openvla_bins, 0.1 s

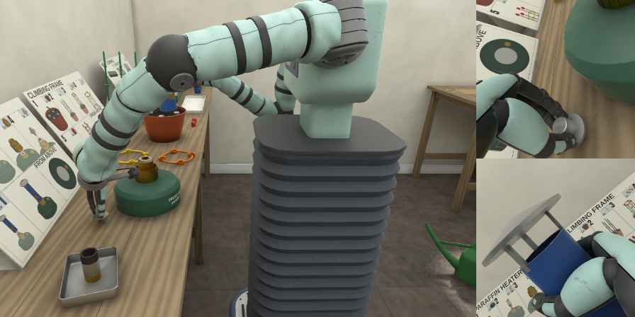R -240 -238 1006, -46 38 -80, -89 -20 42, 20, tips 14 21 103, 19 62 106, 4 46 105. L -347 130 846, -2 92 39, 60 32 -73, 13, tips 12 -25 104, 18 -51 105, 3 -49 105. Base. Camera 495, 2 -92 -39

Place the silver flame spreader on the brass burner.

128 128 128 128 128 128 16 128 128 128 128 128 128 128 128 128 128 128 128 128 128 128 0 129 127 127 128 129 127 128 128 128 128 128 128
